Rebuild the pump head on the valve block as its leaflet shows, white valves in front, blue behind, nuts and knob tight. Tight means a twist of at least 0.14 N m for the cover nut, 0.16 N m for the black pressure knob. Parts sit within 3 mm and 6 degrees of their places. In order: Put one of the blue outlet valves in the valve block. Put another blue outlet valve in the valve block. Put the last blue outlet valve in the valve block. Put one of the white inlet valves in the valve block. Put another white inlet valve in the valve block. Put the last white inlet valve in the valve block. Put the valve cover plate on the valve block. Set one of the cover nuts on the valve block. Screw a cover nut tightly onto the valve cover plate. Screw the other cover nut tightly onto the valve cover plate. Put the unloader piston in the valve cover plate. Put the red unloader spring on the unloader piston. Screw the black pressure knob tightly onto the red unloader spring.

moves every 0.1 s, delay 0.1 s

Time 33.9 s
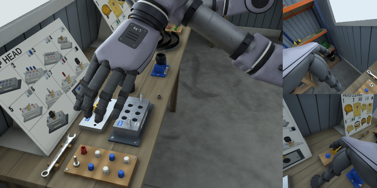C536 R488621490462586466460518590096t515488623i526605624m505606625r484606622l460602603e599564481 L484568349473596499547514587096t515512623i526395624m505394625r484394622l460398603e580562353

hold
R501493503502500499500
R502482507505500499500
R503470512508500498500
R505463518510500497500
R506462525512500496500
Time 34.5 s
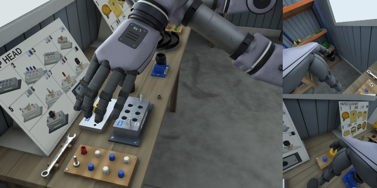C536 R489612494464589473460511591096t515488623i526605624m505606625r484606622l460602603e600564480 L484568349473596499547514587096t515512623i526395624m505394625r484394622l460398603e580562353

R508468530512500496500
R508476529510500497500
R507483525508500498500
R504491516505500499500
R502496507
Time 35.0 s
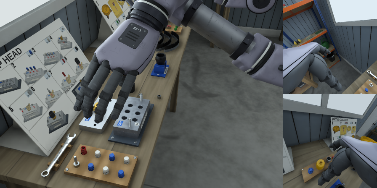C536 R493598509468594490461497592096t515488623i526605624m505606625r484606622l460602603e601564484 L484568349473596500547513587096t515512623i526395624m505394625r484394622l460398603e580562353

hold
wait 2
Lm500502500
Lm500519499r501511501l500502501
Lm500544485r504542494l505524507
Lm500555462r505563467l511553495
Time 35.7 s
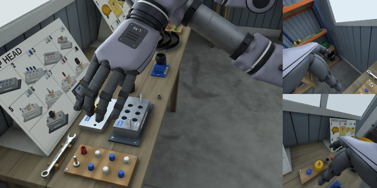C536 R494598509469594490461497592096t515488623i526605624m505606625r484606622l460602603e601564484 L484568349473596499547514587096t515512623i526395624m505407625r485401623l461400604e580562353

Li500501500m500540457r503550447l512560467
Lm500517470r501521458l507537454
Lm500504487r500503480l501509466
Li500499500m500501494r500501493l499498485
Lm500500495r500500495l500499494
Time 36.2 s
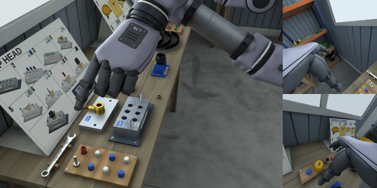C536 R494598509469594490461497592096t515488623i526605624m505606625r484606622l460602603e601564484 L484568349473596499547514587071t515512623i526395624m505457577r489461570l473462563e580562353

B499497500
B496488500
B492475501
B488463501
B485453501
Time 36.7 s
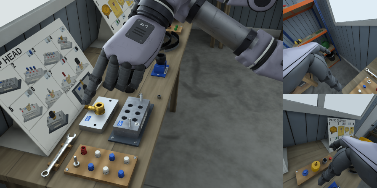C536 R497598515469594490461497592096t515488623i526605624m505606625r484606622l460602603e604564488 L488568354473596499547514587072t515512623i526395625m505456574r489460566l473462560e583562357

B483445501
B482440501
B481437501
B481439502
B481442502
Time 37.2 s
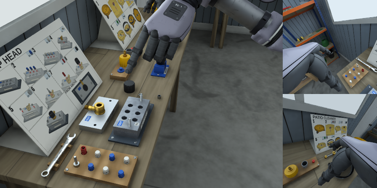C536 R516598544469594490460497592096t515488623i526605624m505606625r484606622l460602603e623564520 L507568383473596499546513588072t515512623i526395625m505456574r489460566l473462560e603562388

B483447501
B486455501
B489465501
B492476501
B497489500
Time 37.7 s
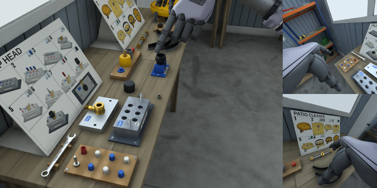C536 R528598562469594490460497591096t515488623i526605624m505606625r484606622l460602603e634564537 L520568402473596499546513588072t515512623i526395625m505456574r489460566l473462560e614562405

hold
hold
hold
hold
hold
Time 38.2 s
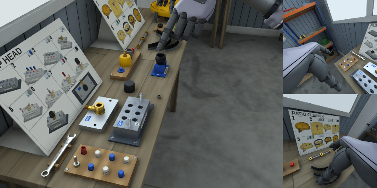C536 R528598563469594490460497591096t515488623i526605624m505606625r484606622l460602603e636564539 L520568403473596499546514588072t515512623i526395625m505456574r489460566l473462560e616562408

hold
L499501500500501500500
L497502500499504498500
L493505501499508496500
L488508501498513494500
L484510501497519493500
L482512500497523491500
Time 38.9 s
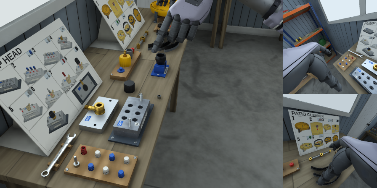C536 R528598563469594490460497591096t515488623i526605624m505606625r484606622l460602603e636564539 L518570403478598500556512582072t515512623i526395625m505456574r489460566l473462560e614561406

L480513499496526490500
L479514497496530491500
L478515495496533491500
L478513492496535492500
L477510490496536494500
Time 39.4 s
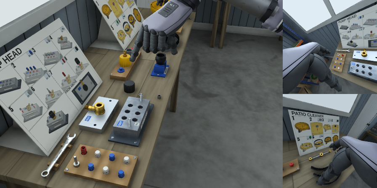C536 R528598563469594490460497591096t515488623i526605624m505606625r484606622l460602603e636564539 L507578402497600499592503538072t515512623i526395625m505456574r489460566l473462560e606553392

L479506486497536496500
L480502483497535499500
L480497479497534502500
L482494476497532505500
L486491474497529507500
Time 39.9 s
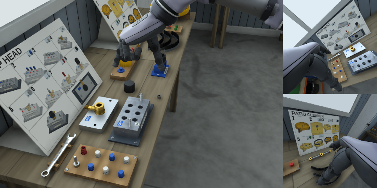C536 R528598563469594490460497591096t515488623i526605624m505606625r484606622l460602603e636564539 L497580394500600493598499482072t515512623i526395625m505456574r489460566l473462560e601543380

L489490474497527507500
L492488474496525508500
L494487475496522509500
L496487475496520510500
L496486478496517510500
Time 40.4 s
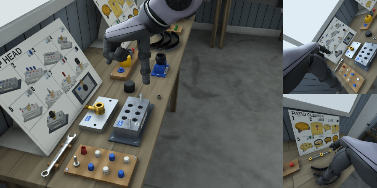C536 R528598563469594490460497591096t515488623i526605624m505606625r484606622l460602603e636564539 L491574379480597489576509435072t515512623i526395625m505456574r489460566l473462560e598524365

L497485480495515510500
L497487483495513509500
L497486484495511509500
L496486487496509508500
L497488488496507507500
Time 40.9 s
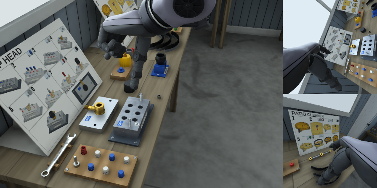C536 R528598563469594490460497591096t515488623i526605624m505606625r484606622l460602603e636564539 L488566370461591488556513418072t515512623i526395625m505456574r489460566l473462560e598512358

L497491492497505505500
L498494494498503503500
L499496497499502502500
L500498498
L500500500
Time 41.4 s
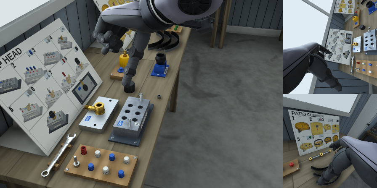C536 R528598563469594490460497591096t515488623i526605624m505606625r484606622l460602603e636564539 L487562366453588488549514414072t515512623i526395625m505456574r489460566l473462560e598509357

hold
hold
hold
L500501500
L500503500
R500499500e499505500 L500505500e501503499
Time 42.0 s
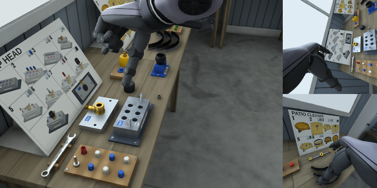C536 R528598563469594490460497591096t515488623i526605624m505606625r484606622l460602603e636564539 L486562366454588488549514414072t515512623i526395625m505456574r489460566l473462560e598509357

Re499508500 L500507500e501505498
Re498510500 L500508500e501507499
Re498510500 L500509500e500509499
Re498511500 L500512500e500511500
Re497513500 L500514500e500513500
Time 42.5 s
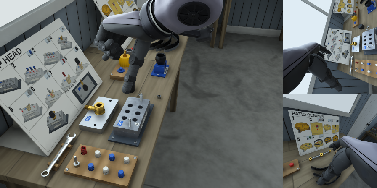C536 R528598563469594490460497591096t515488623i526605624m505606625r484606622l460602603e635568539 L487567366454588488549514414072t515512623i526395625m505456574r489460566l473462560e598513357

Re496515500 L500515500e500515500
Re496516500 L500516500e500516499
Re495517500 L500517500e500517500
Re494518500 L499519500e500519500
Re493519500 L499521500e500521500
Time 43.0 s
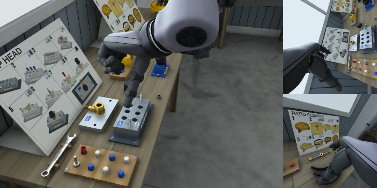C536 R528598563468594490460496591096t515488623i526605624m505606625r484606622l460602603e633576539 L487576366454588488549514414072t515512623i526395625m505456574r489460566l473462560e598521357

Re493519500 L500521500e500521500
Re492519501 L500522500e501521500
Re491519501 L500523500e501522500
Re491519501 L500524500e500523500
Re490519501 L500524500e500523500
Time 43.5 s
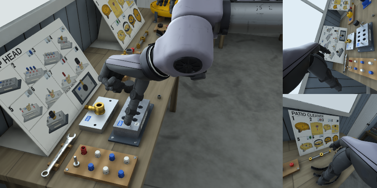C536 R528598563468594490460497592096t515488623i526605624m505606625r484606622l460602603e630586539 L486587366453588488549514414072t515512623i526395625m505456574r489460566l473462560e598532357

Re490518501 L500523500e500522500
Re490518501 L500523500e500523500
Re489517501 L500523500e500523500
Re489517502 L500523500e500523500
Re489517502 L500522500e500522500
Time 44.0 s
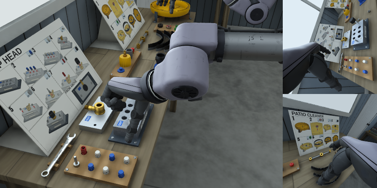C536 R528598563468594490460497592096t515488623i526605624m505606625r484606622l460602603e625596540 L487600366454588488549514414072t515512623i526395625m505456574r489460566l473462560e598545357

Re488516502 L500521500e500521500
Re488516502 L500521500e500521500
Re488515502 L500520500e500520499
Re488515502 L500519500e501518499
Re487515502 L500518500e501517498
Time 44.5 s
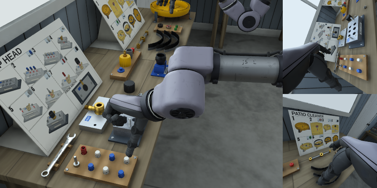C536 R528598563468594490460497591096t515488623i526605624m505606625r484606622l460602603e619605541 L487611366454588488549514414072t515512623i526395625m505456574r489460566l473462560e598556357

Re487514502 L500516500e501516498
R500500500e489512502 L499514500e500514499
Re491509501 L499512500e500512500
Re493507501 L500511500e500511500
R500501500e495506501 L500510500e501509500
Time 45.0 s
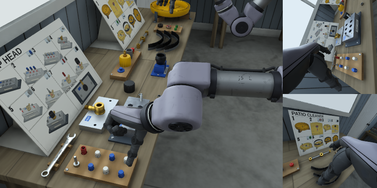C536 R528598563469594490460497592096t515488623i526605624m505606625r484606622l460602603e612611541 L486619366453588488549514414072t515512623i526395625m505456574r489460566l473462560e598565357

Re496505501 L500508500e500507500
L500506500
L500504500
hold
hold
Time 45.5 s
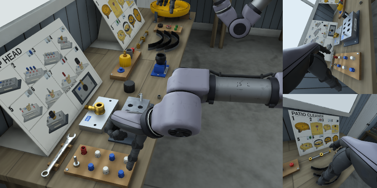C536 R528598563469594490460497591096t515488623i526605624m505606625r484606622l460602603e610613542 L486622366454588488549514414072t515512623i526395625m505456574r489460566l473462560e598568357

hold
L500503500t500499500i500501500
L500506500t500496501i500505501
L500507500t500492501i499508501
L500507500t500490501i499509501
L500507500t500489500i499510500
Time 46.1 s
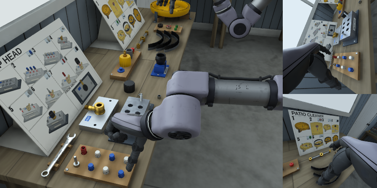C536 R528598563469594490460497591096t515488623i526605624m505606625r484606622l460602603e611613542 L486624366454588488549514414062t515506624i525402626m505456574r489460566l473462560e598571358

L500507500t500490500i499510500
L500507500500499501500t500490500i499510500
L500507499t500489500i499510500
L500507500500500500500t500489500i499511500
L500507500t500489500i499511500
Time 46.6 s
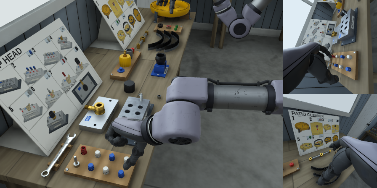C536 R528598563469594490460497591096t515488623i526605624m505606625r484606622l460602603e611613542 L487627366453587487549514414040t515491624i524417626m505456574r489460566l473462560e598573359

L500507500t500491500i499510500
L500507499t500492500i500505500
L500507500t500500499i500505499
L500507501t501487497i499518495m500500498r500500498l500500498
L500507500t499500500i500501500m500500501r500500499l500500499
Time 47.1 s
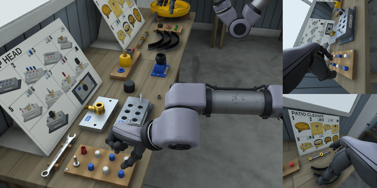C536 R528598563469594490460497591096t515488623i526605624m505606625r484606622l460602603e611613542 L486631366453588488549514414020t515478624i523430626m505456574r489460566l473462560e598576361

L500506499t500497500i500502500m500500501
L500506499t500504501i501491502r500500501l500500501
L500507500t500502501
L500507500
L500506500
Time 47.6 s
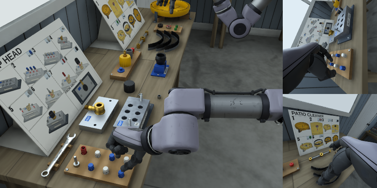C536 R528598563469594490460497591096t515488623i526605624m505606625r484606622l460602603e611613542 L486635366453588488549514414018t515477624i522431625m505456574r489460566l473462559e597579363

L500504500
hold
hold
hold
L500512498t500495500i500503500
